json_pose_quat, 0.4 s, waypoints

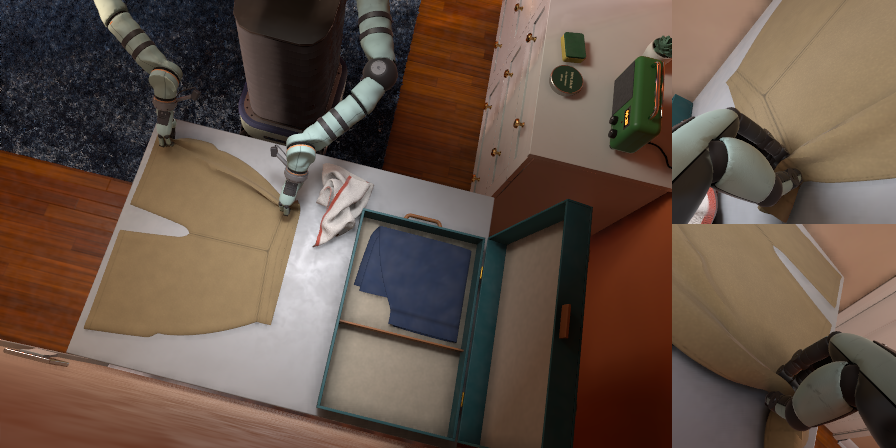R 597 -204 13, 1 0 -100, 100 -1 1, 1, tips 14 37 102, 18 51 105, 3 51 104. L 704 182 14, 0 0 -100, -100 1 0, 1, tips 13 -37 102, 15 -51 105, 4 -50 104. Base. Camera 1223 361 1495, -32 -2 -95, -25 97 7
{"right": {"position": [0.597, -0.204, 0.013], "rotation": [0.001, 0.711, 0.704, 0.003], "gripper": 0.001, "thumb": [0.014, 0.037, 0.102], "index": [0.018, 0.051, 0.105], "middle": [0.003, 0.051, 0.104]}, "left": {"position": [0.704, 0.182, 0.014], "rotation": [0.000, 0.703, -0.711, 0.002], "gripper": 0.001, "thumb": [0.013, -0.037, 0.102], "index": [0.015, -0.051, 0.105], "middle": [0.004, -0.050, 0.104]}, "base": [0.000, 0.000, 0.000]}

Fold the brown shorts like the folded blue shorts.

{"right": {"position": [0.597, -0.203, 0.039], "rotation": [0.000, 0.707, 0.707, 0.001], "gripper": 0.000, "thumb": [0.016, 0.059, 0.089], "index": [0.017, 0.032, 0.096], "middle": [0.004, 0.042, 0.100]}, "left": {"position": [0.703, 0.184, 0.029], "rotation": [0.001, 0.706, -0.708, -0.002], "gripper": 0.000, "thumb": [0.016, -0.060, 0.089], "index": [0.016, -0.030, 0.096], "middle": [0.004, -0.042, 0.100]}}
